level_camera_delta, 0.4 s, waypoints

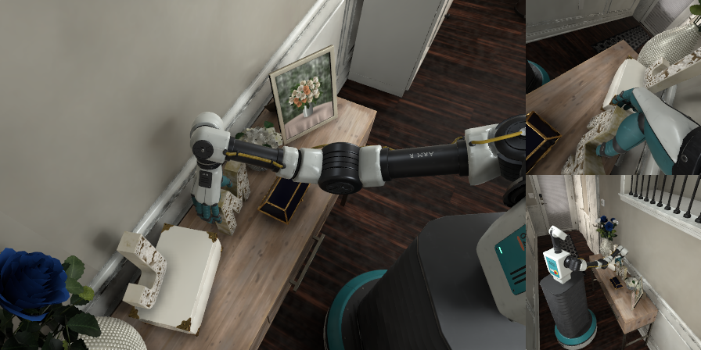R -154 835 423, 12 98 13, -29 16 -94, 88, tips 15 -5 124, 21 98 125, 4 98 126, -12 99 122, -27 99 105. Base. Camera 1798, -5 86 52, 100 6 0

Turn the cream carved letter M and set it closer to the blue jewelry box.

R495463495500500500499t500500500i500500500m500500500r500499500l499500500 B500500501
